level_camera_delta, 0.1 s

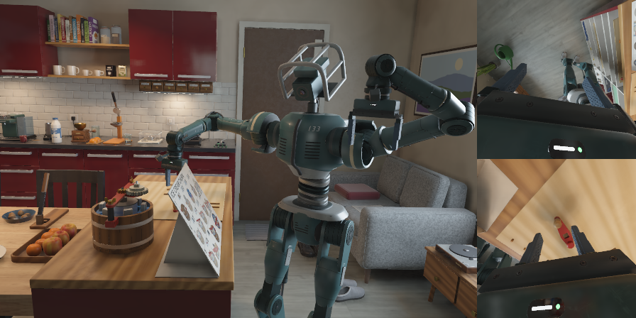R -274 428 1497, -3 100 0, -89 -2 46, 56. L 378 139 967, 0 100 0, -78 0 62, 110. Base. Camera 564, 1 20 98, 100 -3 0

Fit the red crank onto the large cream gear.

R510526542500483499500 L500500500 B500500500
